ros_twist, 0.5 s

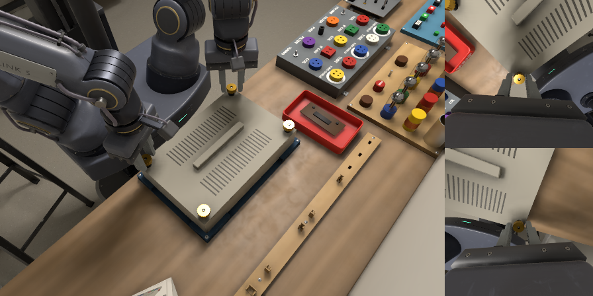R 302 -138 82, 0 0 -100, 38 -92 0, 29. L 304 133 83, 0 0 -100, -72 -70 0, 29. Base. Camera 664 -270 639, -39 39 -84, 74 67 -3

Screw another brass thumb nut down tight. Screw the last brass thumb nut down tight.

right_twist: {linear: {x: 0.000, y: 0.001, z: 0.000}, angular: {x: 0.01, y: 0.01, z: 2.24}}
right_gripper: {position: 0.029}
left_twist: {linear: {x: -0.001, y: 0.001, z: 0.000}, angular: {x: -0.01, y: 0.00, z: 2.26}}
left_gripper: {position: 0.029}
cmd_vel: {linear: {x: 0.000, y: 0.000}, angular: {z: 0.000}}
